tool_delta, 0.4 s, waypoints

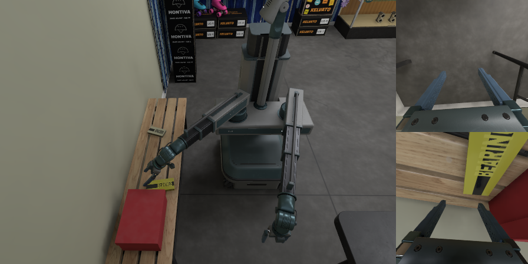R -332 1114 692, -61 79 -6, 11 1 -99, 80. L 311 1165 367, 0 100 0, 100 0 -3, 80. Camera 1624, -3 74 68, 100 4 0

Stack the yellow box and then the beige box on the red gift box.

R548523467499502499500 L500500501500500500500
